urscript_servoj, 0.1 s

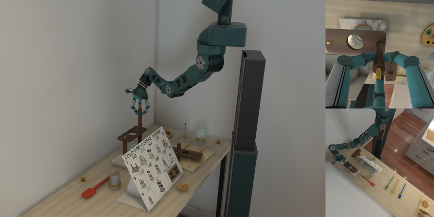R joints 50 46 55 41 -100 96, 477 -361 282, 0 0 -100, -74 -68 0, 21, tips 0 -20 152, 15 9 151, -16 9 151. Torso joints 811. Base. Camera 82 1689 1094, 12 -93 -35, -99 -14 3
servoj([0.8680, 0.8095, 0.9644, 0.7104, -1.7535, 1.6737])
rq_move(219)
set_thumb([0.000, -0.020, 0.152])
set_index([0.015, 0.009, 0.151])
set_middle([-0.016, 0.009, 0.151])
set_torso([0.811])
set_base([0.000, 0.000, 0.0000])

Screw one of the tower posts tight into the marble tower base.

servoj([0.8550, 0.6871, 1.2025, 0.6213, -1.5601, 2.0967])
rq_move(250)
set_thumb([0.000, 0.000, 0.140])
set_index([-0.009, -0.006, 0.133])
set_middle([0.008, -0.005, 0.134])
